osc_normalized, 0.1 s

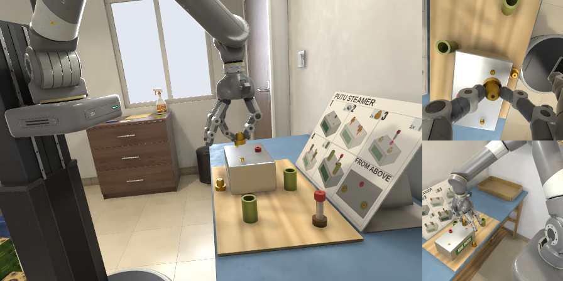R 573 53 992, 0 -1 -100, -95 -30 0, 20, tips 0 -23 176, 30 98 176, 0 20 178, -30 95 176. Base. Camera 612 -682 1179, -16 95 -26, 98 14 -11

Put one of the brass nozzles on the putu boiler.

[0.005, -0.021, -0.066, 0.000, 0.000, 0.000, 0.93, 0.000, 0.000, 0.000, 0.000, 0.000, 0.000, 0.000, 0.000, 0.000, 0.000, 0.000, 0.000, 0.000, 0.000, 0.000]
